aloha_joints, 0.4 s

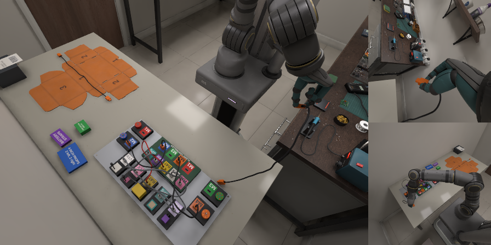R joints -2 11 39 88 34 77 -99, 311 331 351, 10 15 -98, -64 76 5, 4, tips 16 27 105, 13 50 106, 6 38 53. Torso joints 580. Base. Camera 748 312 696, -45 -36 -82, -67 74 5
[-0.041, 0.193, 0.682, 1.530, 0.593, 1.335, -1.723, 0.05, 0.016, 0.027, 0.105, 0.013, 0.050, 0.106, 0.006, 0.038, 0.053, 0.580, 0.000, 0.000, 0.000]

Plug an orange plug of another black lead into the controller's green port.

[0.001, 0.142, 0.707, 1.510, 0.661, 1.517, -1.879, 0.00, 0.016, 0.045, 0.098, 0.017, 0.032, 0.099, 0.006, 0.038, 0.053, 0.580, 0.000, 0.000, 0.000]
